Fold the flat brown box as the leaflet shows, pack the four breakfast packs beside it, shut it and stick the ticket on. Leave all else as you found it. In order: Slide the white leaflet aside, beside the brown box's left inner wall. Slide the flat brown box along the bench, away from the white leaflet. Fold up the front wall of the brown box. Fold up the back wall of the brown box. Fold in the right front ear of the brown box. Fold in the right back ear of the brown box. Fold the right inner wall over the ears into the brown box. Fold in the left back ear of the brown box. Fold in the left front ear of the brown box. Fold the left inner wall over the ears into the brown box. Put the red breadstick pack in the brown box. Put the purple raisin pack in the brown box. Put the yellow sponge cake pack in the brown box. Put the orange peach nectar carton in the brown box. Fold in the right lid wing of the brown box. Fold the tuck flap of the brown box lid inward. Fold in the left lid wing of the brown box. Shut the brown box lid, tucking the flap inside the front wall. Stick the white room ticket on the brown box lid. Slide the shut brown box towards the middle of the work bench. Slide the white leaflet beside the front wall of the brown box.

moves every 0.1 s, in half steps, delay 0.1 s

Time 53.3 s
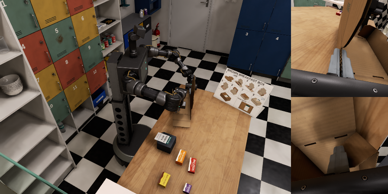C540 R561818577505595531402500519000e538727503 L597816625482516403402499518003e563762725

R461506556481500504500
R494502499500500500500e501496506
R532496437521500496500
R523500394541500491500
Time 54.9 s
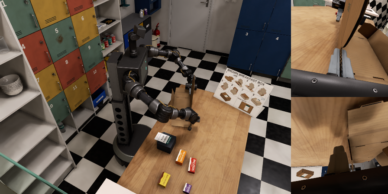C540 R588820549515574566402502519000e523738487 L597816625482516403402499518003e563762725

R457500525493510475500
R438500511483518456500
R440500517470524444500
R450500532451526456500e489510493
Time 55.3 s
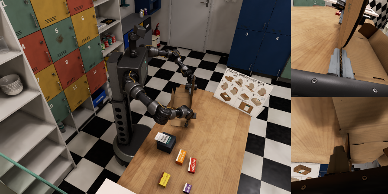C540 R581820557535574558406524526000e513742479 L596816625481517403402499519003e564762725

R457502543437526474500e574484555
R471500555433522490500e650452625
R487498561439516501500e678438682
R501496561448512510500e658446712
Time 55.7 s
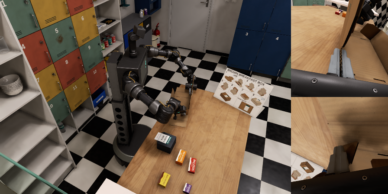C540 R573820566555582518417550524000e535736500 L596816625481517403402499519003e563762725

R515496560460510515500e610464694
R531498562472510517500
R552498555482506514500
R564498542490504513500
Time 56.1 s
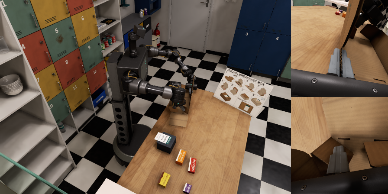C540 R576820579547588494414547517000e551731531 L597816625481517403402499519003e563762725

R520500504500502502500
R456502465507498491500
R437502434520494482500
R461502425534490482500
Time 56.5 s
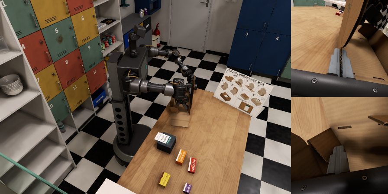C540 R578820580546588493413547517000e550731530 L597816625482516403402499518003e563762725

R485502422538488482500e366560285
R491494424522470483500e351546313
R488484430502448484500
R485478438486428486500
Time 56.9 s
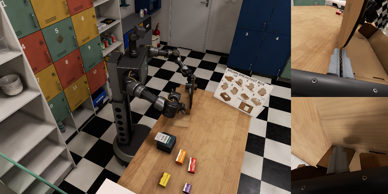C540 R572819563556581519417554514000e522741487 L597816625482517403402499518003e563762725

R482480435479418487500
R480480431480414485500
R476480427480414485500
R475482426478414485500e438464466
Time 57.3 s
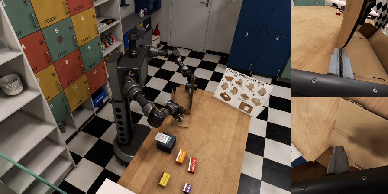C540 R568815549547580538430560462000e502737472 L597816625482517403402499518003e563762725

R475482424477412487500e454456476
R478484433479420487500
R481486441483432490500
R485492460487452492500
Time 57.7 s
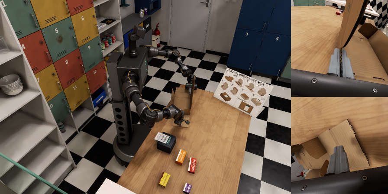C540 R564812536531582548465557425000e496731469 L597816625482517403402499518003e563762725

R492496479
R497500496498494500500
R502500500
hold
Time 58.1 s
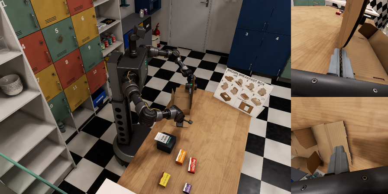C540 R562811531524584549484553417000e495728468 L597816625482517403402499518003e563762725

R502502500 L498500500
R498516496502500500500 L498480500
R495534491506500499500 L494452501
R491544489508500499500 L490432503
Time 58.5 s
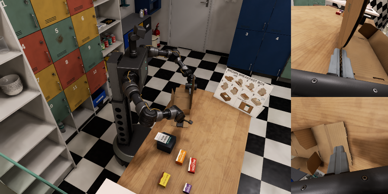C540 R562813530524583550484554417000e494730468 L596813625482517403402499518003e563759727

R493544489508500497500 L484430502
R497544496506500499500 L488454503
R500546504
R504534521
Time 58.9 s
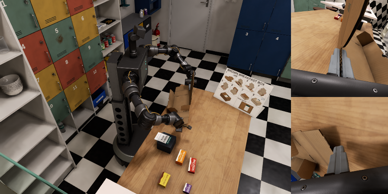C540 R561821528525580554485558420000e493735468 L594802625482517403402499518003e563753732

R508516535e525510511
R509502541500500498500e527502511 L500500500
R507500541500500498522 L500502500
R499496524498506500500 L506526499
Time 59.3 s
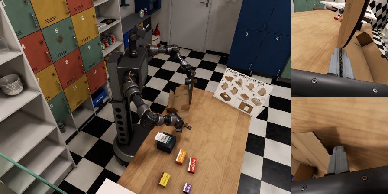C540 R562826535525580554485559420000e499737470 L594802626482517403402499518003e563753732

R493486509498512500540 L511552493
R490466513500526504531 L506568485
R485450522501542512538 L502564486
R482442536502556518500 L501542492
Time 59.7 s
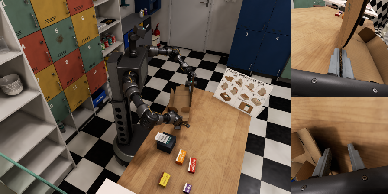C540 R561821537529582550473557422050e495735469 L597812626482517403402499519003e563761726

R474450547501564522531
R473460561503570523500e548474518 L500504500
R471474573505572523528
R473488577502566520500
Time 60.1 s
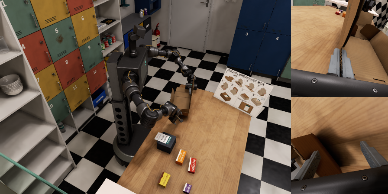C540 R555812547537585536434552446095e503730472 L596816625482517403402499519003e563762725

R478494570496558518500
R482496566494556515500
R490496565496558514500e653436653
R496498570499560512500e640430678
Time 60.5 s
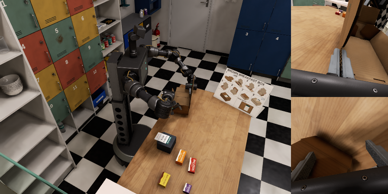C540 R551810561539590519412542479108e531722495 L596816625481517403402499519003e563762725

R500498566503564508500e614434691
R505498561505568507496e583450681
R513498544504554502500e548464635
R521496529498532500488
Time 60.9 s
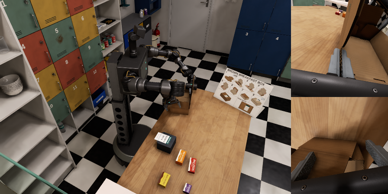C540 R551810575539592504410537521104e549711529 L596816625481517403402499519003e563762725

R533498512494510499500
R545500507494500501496
R541504511494492503500
R524508517493486507500
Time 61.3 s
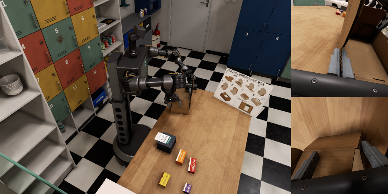C540 R556809577539592498412538528093e550710534 L597816625482517403402499518003e563762725

R513512526495486511500
R509518529500490516513
R494522534500490518500
R478526534494486519516
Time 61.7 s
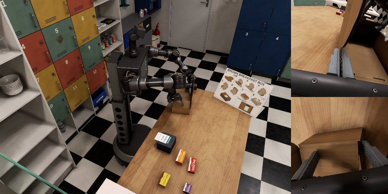C540 R559811581532595497408532520092e550711535 L597816626482517403402499518003e563762725

R474518515488458517500
R481510488486424516491e493500471
R499506460485402510500e483496438
R520502450484396500471
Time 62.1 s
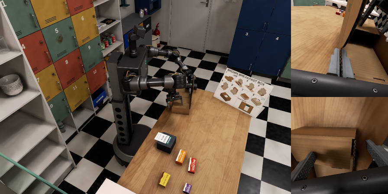C540 R555814583522597497404522483108e550712533 L597816625482517403402499518003e563762725

R539500458481394490500
R553494474480394482476
R557492495479400477500e488498468
R556494507479408477490
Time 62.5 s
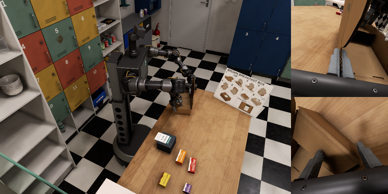C540 R564814576531595504443522421064e546713522 L596816625482517403402499518003e563762725

R541506511478432483500
R523524507479464491494
R511536505478488497500
R509540507480498502493
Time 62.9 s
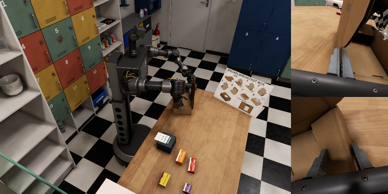C540 R570815577538592504481512403051e548714527 L597816625483517403401499517003e563762725

R507540505484500502500
R507542505492500503490
R506538501498500502489
R506532501500502500490
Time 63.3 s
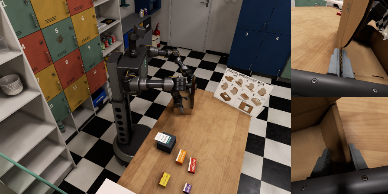C540 R571822576537593493482500402037e551718534 L597816626483516403401500517003e563762726

R504522497500502500490
R502512496502502500490
R501506492500502500490
R499504490498502500490
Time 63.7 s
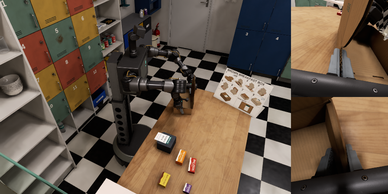C540 R572824575537593494482501402026e550720531 L597816626483517403401500517003e563762726

R497506490498502502490
R497508490496502502490
R497508492496502502490
R499510494496502502490
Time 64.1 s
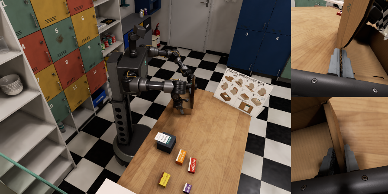C540 R571824574537593495483502402019e550720530 L597816626483517403401500517003e563762726

R498516496496502500491
R500522498495502495492
R500534500495504489493
R500544502494504485494e509560525
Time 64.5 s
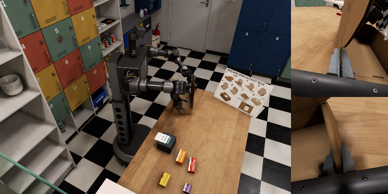C540 R571824573539592494483501401011e550720530 L597816626483517403401500517003e563762725

R500540502495504487495e506560517
R498538504499504492495e504548515
R498528504500504502495
R498514504503504512500
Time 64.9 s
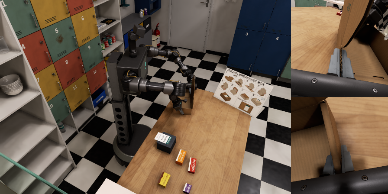C540 R572825573545589492483500401009e550725530 L597816626483516403401500517003e563762725

R498508504502504514500
hold
hold
R500504504 L495504493502502500519
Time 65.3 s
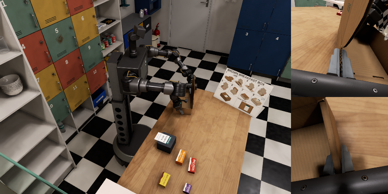C540 R571825573541591493483500401009e550724530 L597816626483517403401500517003e563762726

R500504504499506506500 L496502502
L507494543
L521482593
R498504498 L526478620
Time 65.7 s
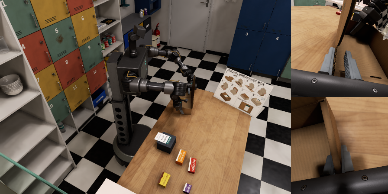C540 R571825573540591492482499402009e551724531 L598815631482517403402500518022e561760730

L527482612504500500490
L534502569523500497500
L542524521543502491481
L546534487556502487500
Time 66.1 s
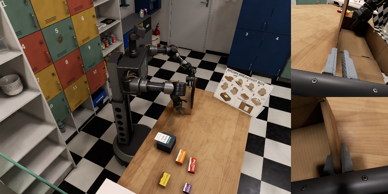C540 R571825573540591492482499402009e550724531 L602813650483523404402499517012e559754736

L541536475556502487500
L520524450541502491500
L496514433523500493500
L469506458512492481500
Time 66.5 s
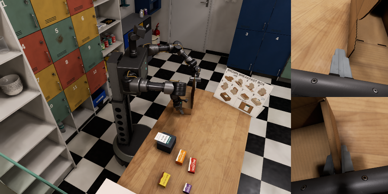C540 R571825573540591492482499402009e551724531 L610819645485555418402500519000e569741726

L452502498510484467500
L444500515516478454500
L443500507523474444500
R498504500500502504500 L445502491539474446500e492490513
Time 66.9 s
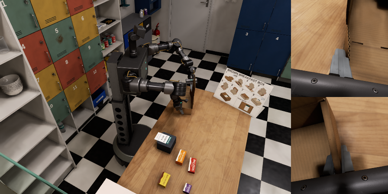C540 R571825573540591492482499402009e551724531 L602820640504564424402519510000e566736733

L444504477554474456500e530482451
L448500460560478467500
L456502446559484479500
L472498434552488488500e564450264
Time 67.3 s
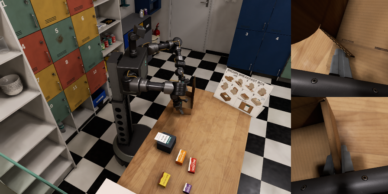C540 R571825573539592492482499402009e551724531 L589820635540581456412547507000e575728714

L493496427537490494500e535464289
L509498423526492499500
L533500427518494502500
L534502450
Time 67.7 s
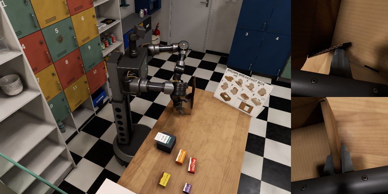C540 R571825573539592492482499402009e551724531 L588820621544587479413548514000e580722679

L501500512496500500500
L468502569482504500500
L477502592470508502500
L508502588459510505500
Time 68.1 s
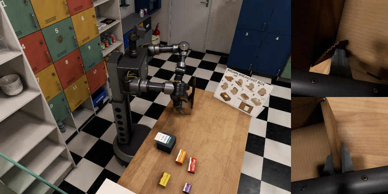C540 R571825573540591492482500402009e551724531 L588820623544587477413548513000e580724687

L510500582470508515500
L481500578496508532500
R498504496 L451498573520508549500e489442527
L441498576532506556500e498436500
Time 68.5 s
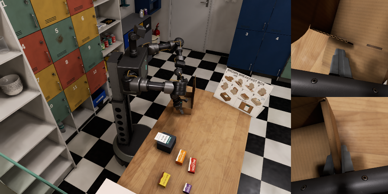C540 R571825574539592492481499402009e551724531 L585820642529587461407536512000e571726723

L434498577534506556500e501446492
L424498578532506556500e501462488
L412498560525504545500e503478488
L399498534517502530500e503494490
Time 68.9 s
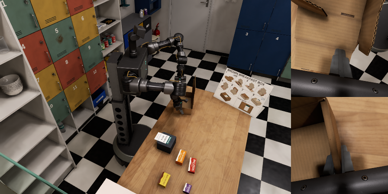C540 R571825573539592492482499402009e551724531 L573819655496597478402500520000e571719723

L399500500510502517500
L409506469507502511500
L433510438505502509500
L460512413
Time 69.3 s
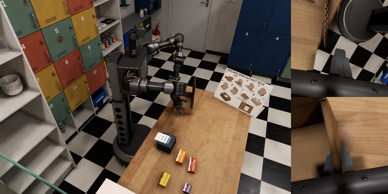C540 R571825573540591492481499402009e551724531 L551820655480597486404483520000e575720713

L498508429500500502500
L538502482497498496500e500494496
L570496524495498491500
L579492528493498487500
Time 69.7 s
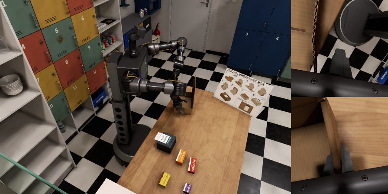C540 R571825573540591492482499402009e551724531 L553821646480597486403483520000e576720708

L578490507496498485500
L572490484498498486500
L565492461500500486500
L553492444500500486500
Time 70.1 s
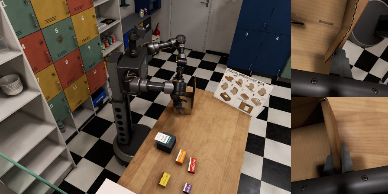C540 R571825573539592491480499402009e551724531 L568819646490598483402493519000e576718709

L536494432499500488500e514490435
L517496425499498492500e512494431
L497498425e510500431
L476502429e508506434
